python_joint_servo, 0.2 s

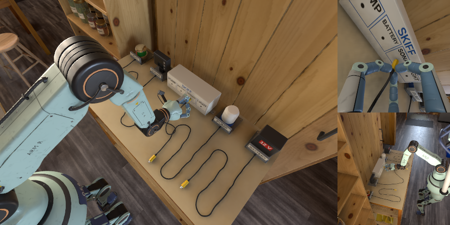R joints 5 50 113 -6 -60 61, 641 -41 885, 94 0 -34, 17 -86 48, 9, tips 0 -13 132, 10 7 132, -11 6 132. Torso joints 285. Base. Camera 242 -315 1553, 38 37 -85, 72 -70 1
arm.servo_j([0.091, 0.866, 1.978, -0.100, -1.055, 1.071])
arm.gripper.move(0.009)
arm.move_thumb(0.000, -0.013, 0.132)
arm.move_index(0.010, 0.007, 0.132)
arm.move_middle(-0.011, 0.006, 0.132)
torso.move(0.285)
base.move(0.000, 0.000, 0.000)

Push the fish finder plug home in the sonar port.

arm.servo_j([0.089, 0.876, 1.940, -0.097, -1.030, 1.073])
arm.gripper.move(0.000)
arm.move_thumb(0.000, -0.006, 0.128)
arm.move_index(0.000, 0.000, 0.125)
arm.move_middle(-0.001, 0.000, 0.125)
